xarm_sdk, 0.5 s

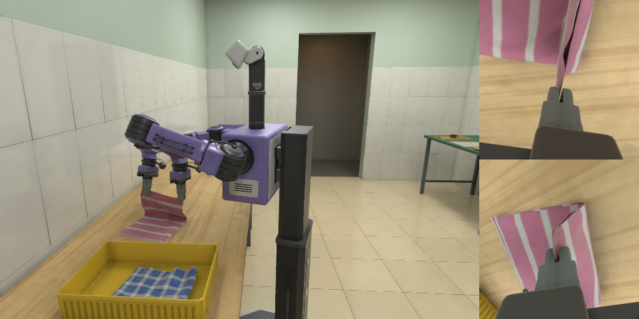R 577 10 130, 0 27 -96, -1 -96 -27, 3. L 389 13 132, 0 2 -100, -1 -100 -2, 2. Base. Camera -291 1124 616, 33 -91 -24, -94 -34 -1
right.set_servo_cartesian([577.0, 10.2, 130.2, -164.2, 0.2, -0.7])
right.set_gripper_position(25)
left.set_servo_cartesian([389.0, 13.1, 132.2, -179.0, 0.2, -0.8])
left.set_gripper_position(21)
base.move(0.0, 0.0, 0.0)

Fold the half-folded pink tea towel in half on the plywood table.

right.set_servo_cartesian([578.2, 25.8, 133.6, -168.2, 0.0, -0.8])
right.set_gripper_position(8)
left.set_servo_cartesian([389.4, 28.9, 135.3, -179.6, 0.5, -0.9])
left.set_gripper_position(0)
base.move(0.2, 0.0, 0.0)
